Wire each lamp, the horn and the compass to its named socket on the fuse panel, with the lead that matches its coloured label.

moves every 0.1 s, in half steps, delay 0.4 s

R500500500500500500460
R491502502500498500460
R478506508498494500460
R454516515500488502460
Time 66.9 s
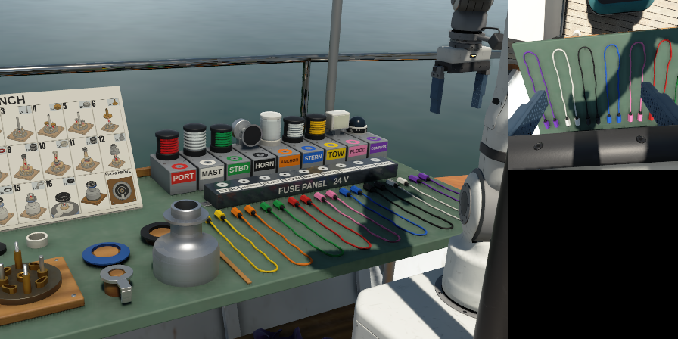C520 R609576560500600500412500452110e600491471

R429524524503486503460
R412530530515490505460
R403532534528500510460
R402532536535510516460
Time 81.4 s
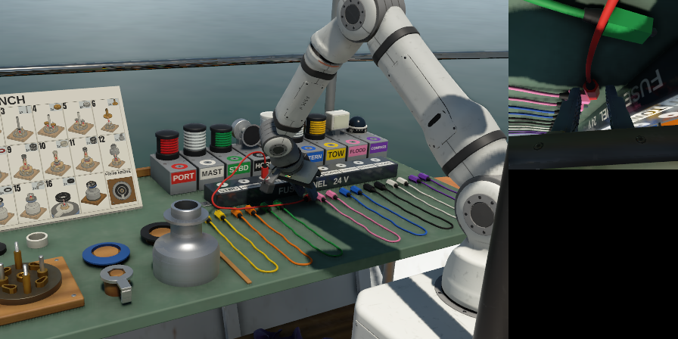C520 R538642598540578549422500563028e552525524

hold
hold
hold
hold
hold
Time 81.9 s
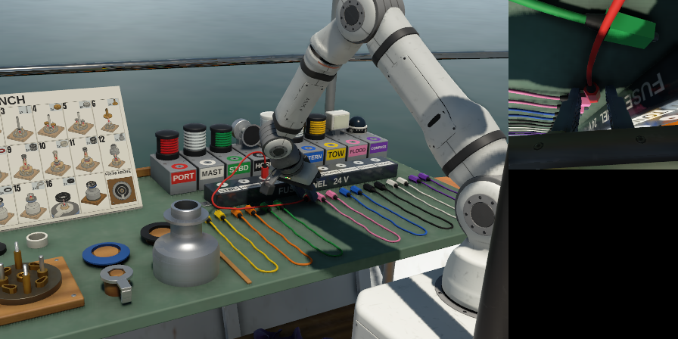C520 R538643598540578549422500563028e551525524

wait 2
R494484501503500503500
R484464501505498505500
R458442505509494508500
R428430509514492513500
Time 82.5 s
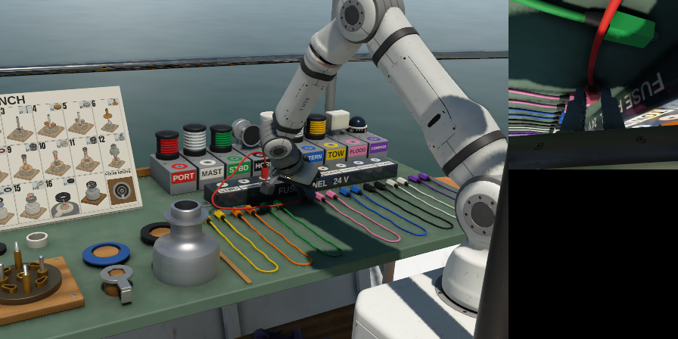C520 R538642598540578549422500563016e551525524

R405428512519494525500
R397436513523498536500
R405450512522504550500
R418462511520510560500
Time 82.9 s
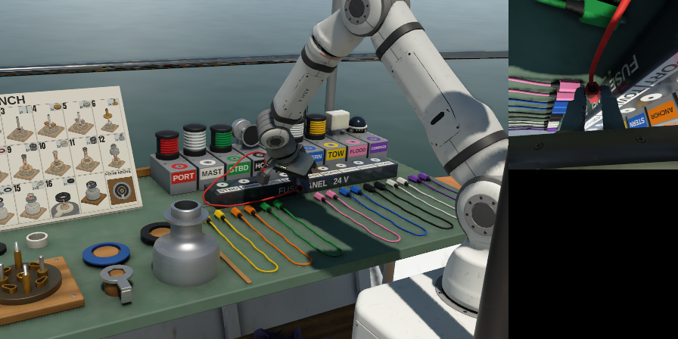C520 R532634599535577554421494560016e552522521

R429470507515514565500
R433472508508516565500
R433474508500516566500
R432476510494516564500
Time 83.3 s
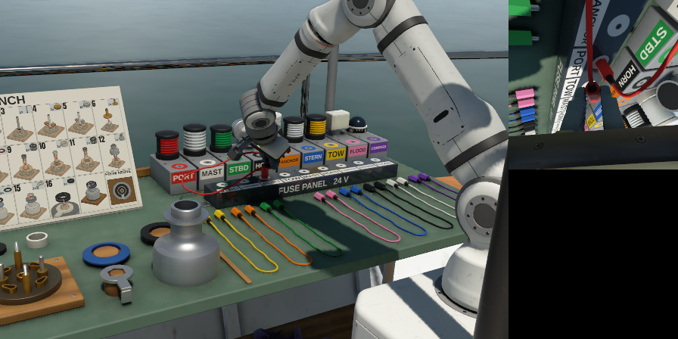C520 R512622602514574566428462558016e552517514

R432478510490514563500
R433480508486514563500
R435480508481514559500
R435480508476514556500
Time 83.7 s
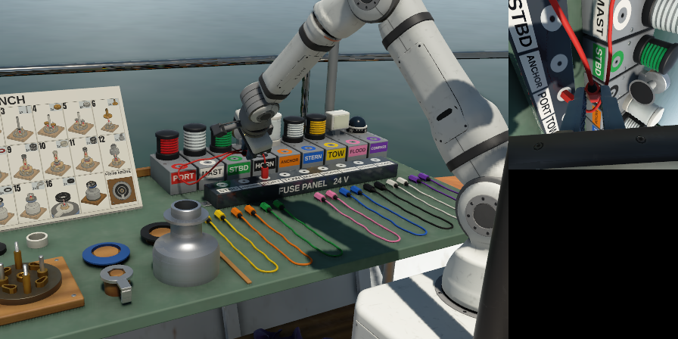C520 R498616604488571569460432562016e554515512

R437484509472514553500
R437484507469514551500
R441486508465512548500
R445488507462512543500
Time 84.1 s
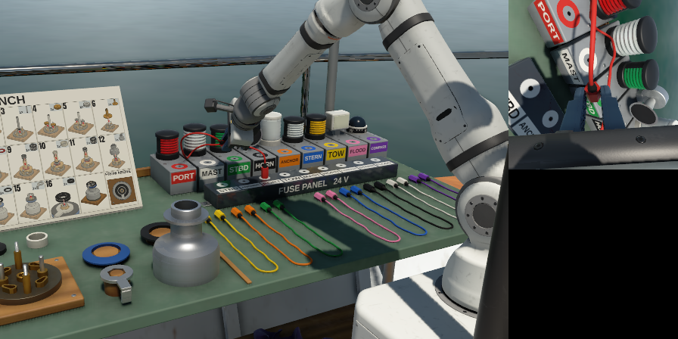C520 R484612606464567564498430572016e554516513

R451492508459514536500
R454496504457514530500
R456498505457514528500
R458502503458512522500
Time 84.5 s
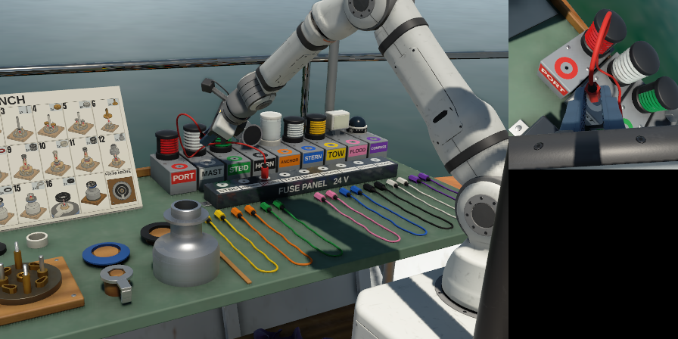C520 R471609607445565553527453584016e553519517

R465510503470508514500
R473516502484504507500
R485512501
hold
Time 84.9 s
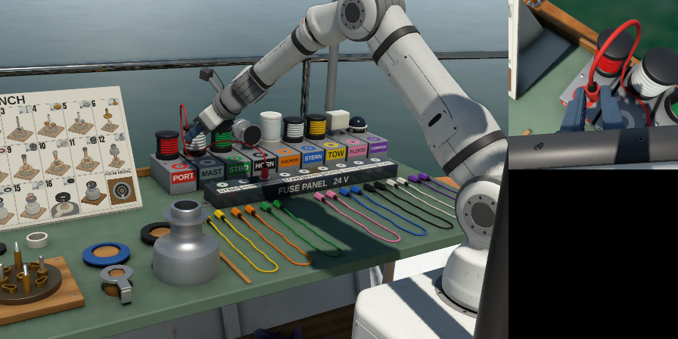C520 R462609608436566539542487590016e551524523

R500498500500500502500
hold
hold
R500524500
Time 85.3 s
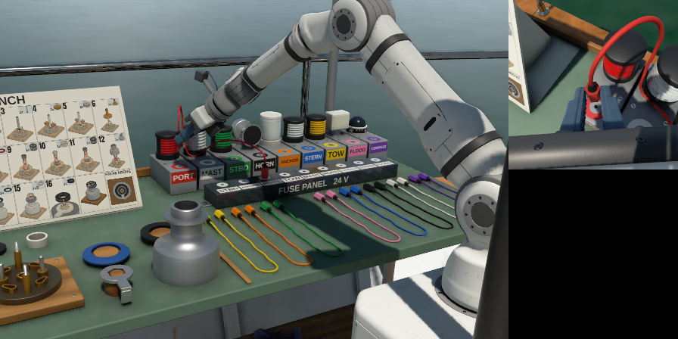C520 R457611609434567534544499590016e548529526

R500546500500500498500
R500552502
R500538500
R502524498
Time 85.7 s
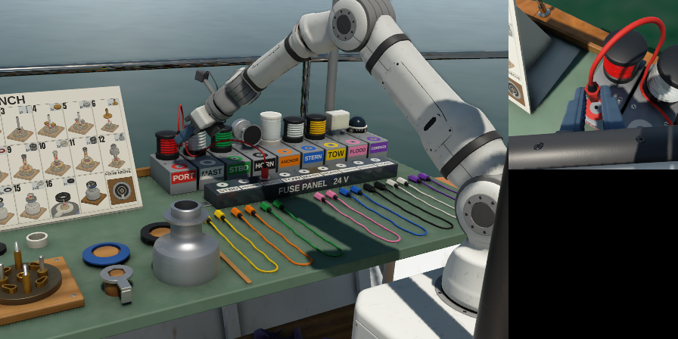C520 R457611609433566533544500590016e548530526

R500518500
R500516500
R500514500
R500518500
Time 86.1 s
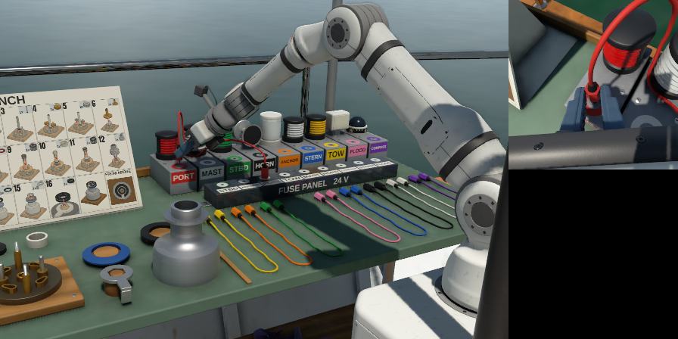C520 R457621609434567533544499590016e546534528

R500522502
R500528502498500498500
R500532502
R500526502
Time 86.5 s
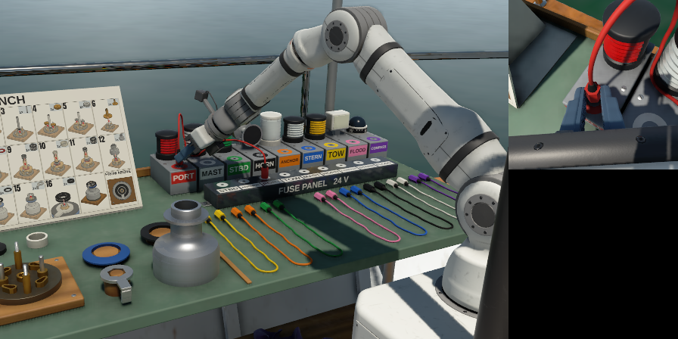C520 R457623609433566534544499590016e546535529

hold
hold
R498532502
R498538502497502493500
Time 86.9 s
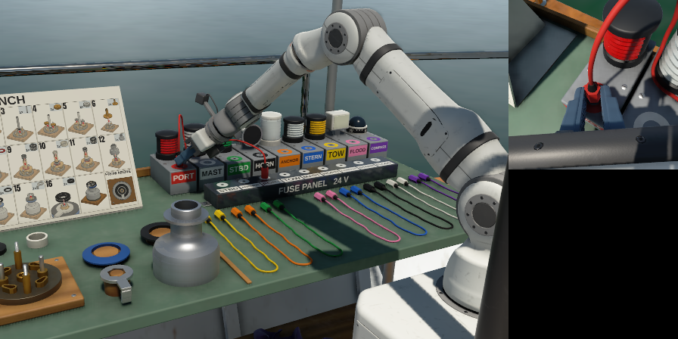C520 R457625609433566534544499590016e545536530

hold
hold
hold
R498542502
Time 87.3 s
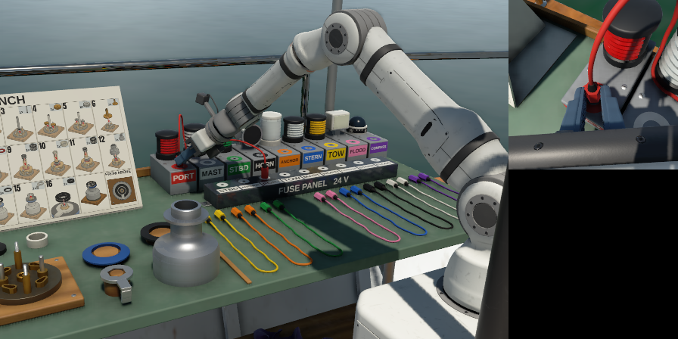C520 R457625609432565534544499590016e545536530

R498544502
R498546502
R498546502495500493500
hold
hold
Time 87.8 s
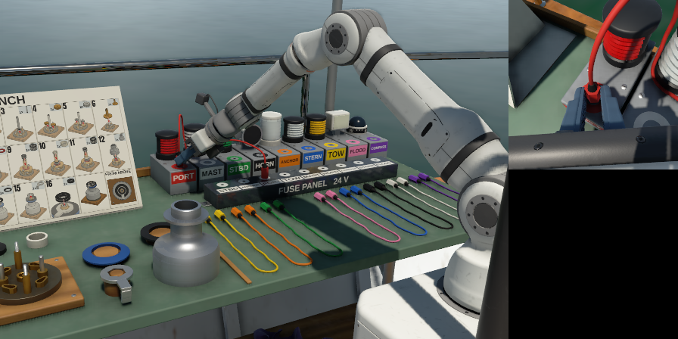C520 R457625609433565534545499589016e545536530

R500522502495500495500
R500502500497500495500
R500496500
hold
hold
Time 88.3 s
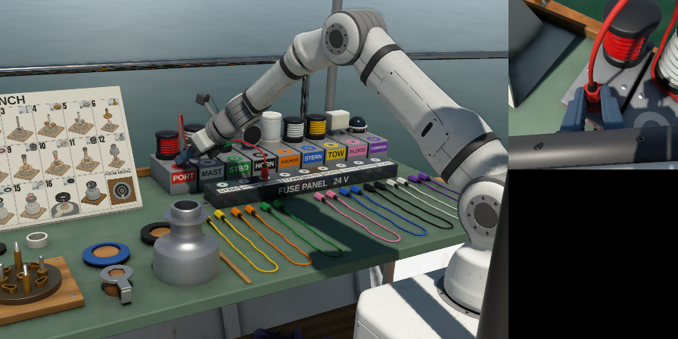C520 R457625609432565534544499590016e545537530

R500496500500500500512
hold
hold
hold
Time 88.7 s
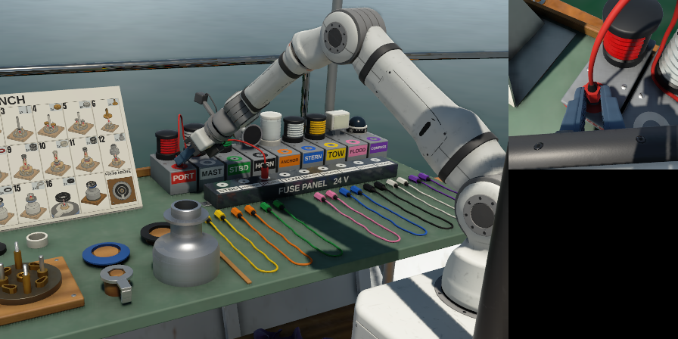C520 R457625609434567534544499590016e545536529

hold
hold
R511488494
R523474489500502500500
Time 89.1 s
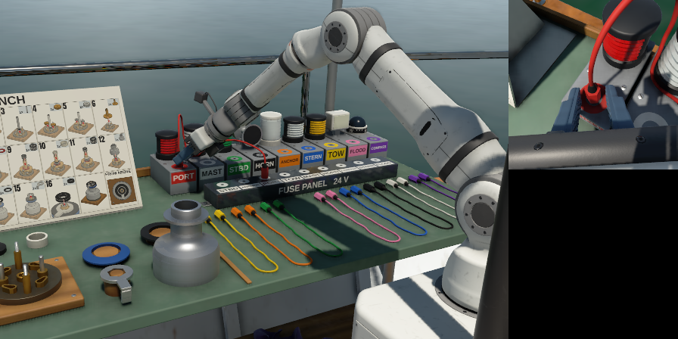C520 R457624609434567534544499590028e545535529

R543450479498504500500
R560436468
R572426458498504500500
R576426451500502498500
R573428446510496492500
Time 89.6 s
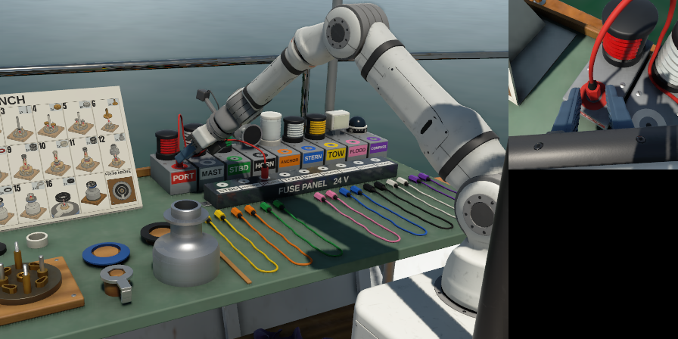C520 R459622608434567534545499589028e547532528

R572432442519490488500
R568440439531480478500
R562452440543470470500
R549466445548464465500
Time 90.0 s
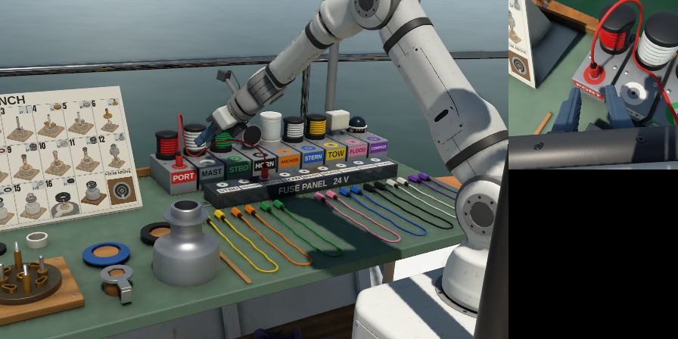C520 R473607600435567535547499588028e558517518

R539478451549462463500
R531488453547460463500
R526496455545460463500
R519504457545460461500
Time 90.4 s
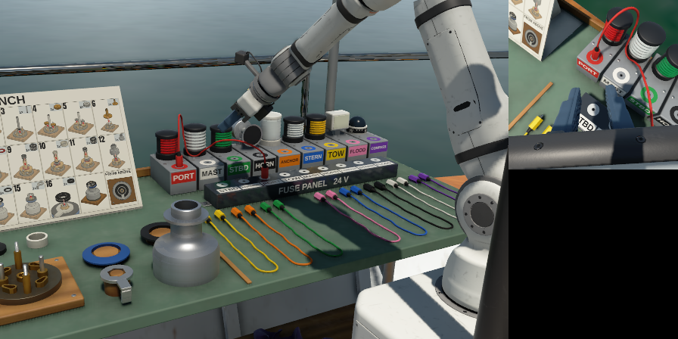C520 R487595587440568541533474591028e570503503

R515510460543460460500
R511516459544456458500
R508522461545454454500
R502528464543452452500
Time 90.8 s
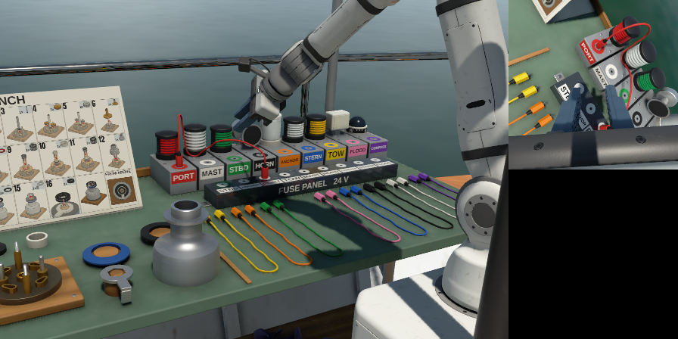C520 R494591577445568549497440580028e576498492

R497534465542452450500
R495540468542452448500
R492542472542450450500
R489546477540450449500
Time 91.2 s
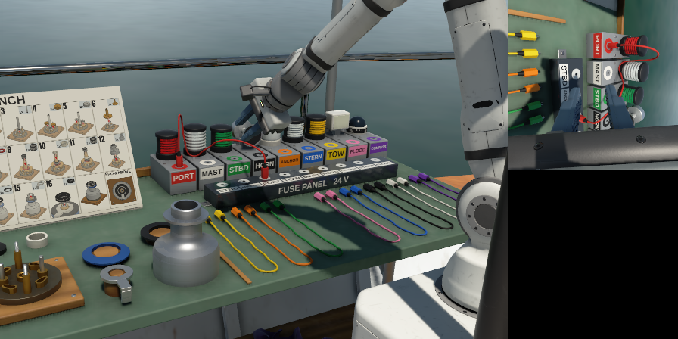C520 R496594569450568555455426550028e577496487

R486548481538452447500
R483556484538452447500
R480564489536452448500
R475582501527460453500
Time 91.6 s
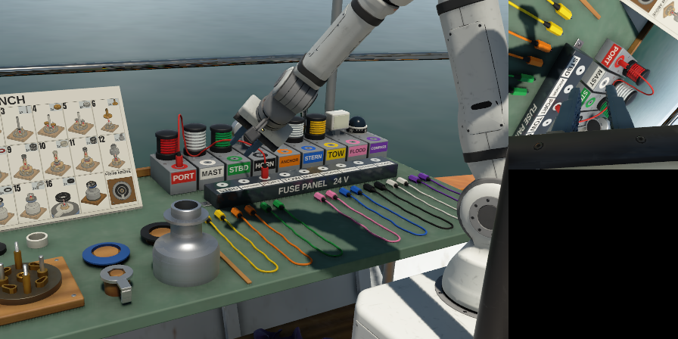C520 R495602562456568559419442506028e572497487

R471594510517472461500
R476580515507486477500
R485552513500496490500
R496522507
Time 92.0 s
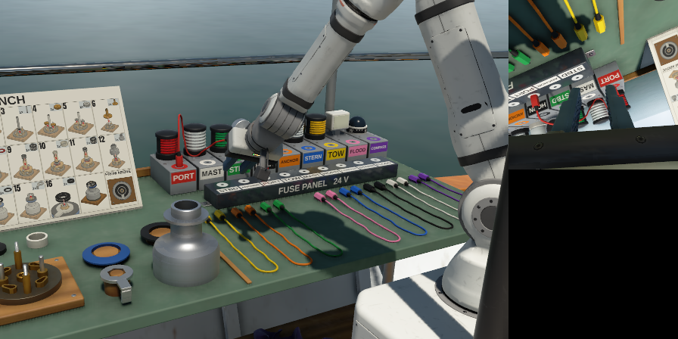C520 R491613559461567563409480464028e562502490

hold
R500500500
hold
R500502502500500500497
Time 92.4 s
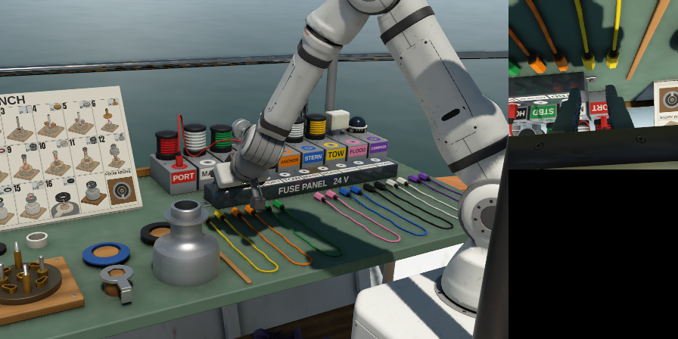C520 R486629561466570563412501452028e549511497

R497514512
R494528519
R493536525500502500500
R493536523
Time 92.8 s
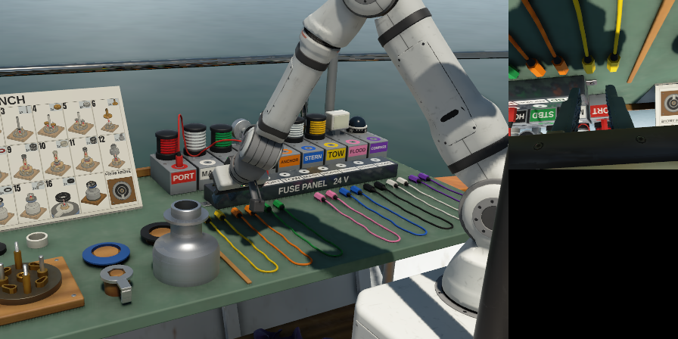C520 R486630562466571562412501452028e548511498

R494534517
R496534509
R497526503
R500516502
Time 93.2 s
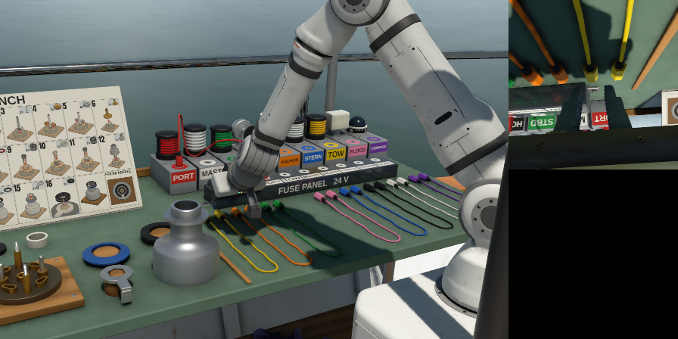C520 R485636566467571563412501453025e545515501

hold
hold
hold
R500500498500500500475
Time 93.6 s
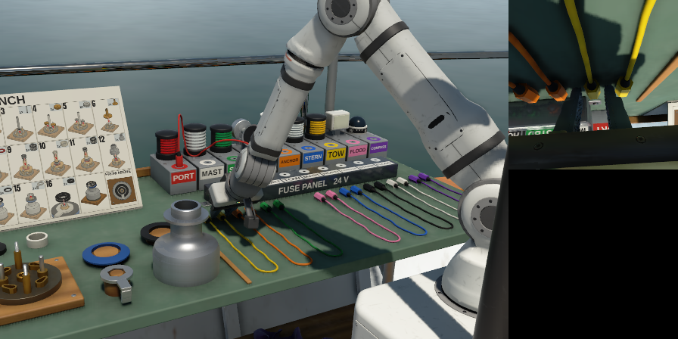C520 R484642568467571563412501453025e541520505

hold
hold
hold
hold
hold
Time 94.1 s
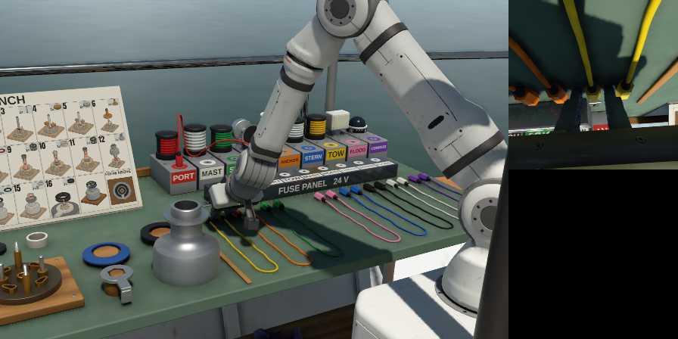C520 R484643568467571563412501453020e540521505

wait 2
R505482495500500502500
R513462488502498502500
R528428484503496505500
R541406482508490502500
R553396493514470491500
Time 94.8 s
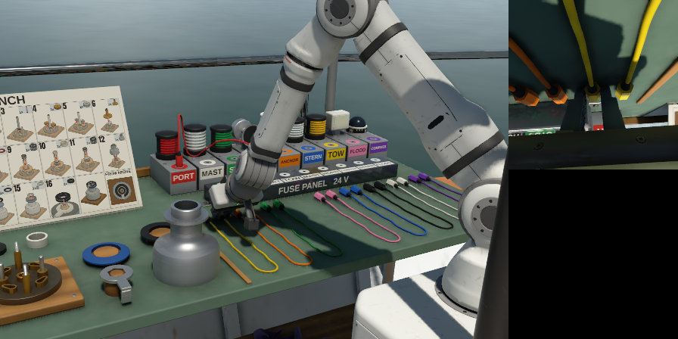C520 R484643568467571563412501453016e540521505

R558404504519450478500
R556420514523440468500
R551436519526438463500
R548446525530438457500
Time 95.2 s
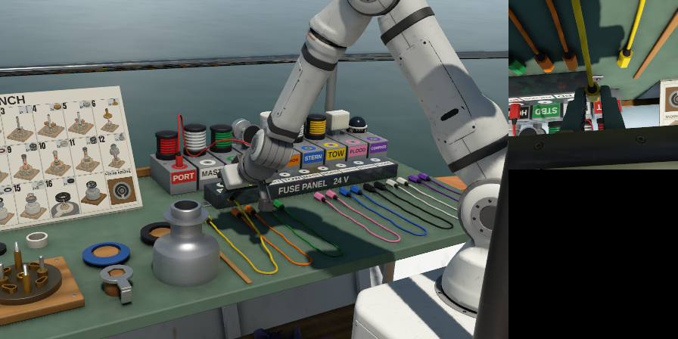C520 R491627564462568563415502448016e550511500

R547452529532440456500
R546458532532442454500
R545466536533446450500
R545472540534448446500
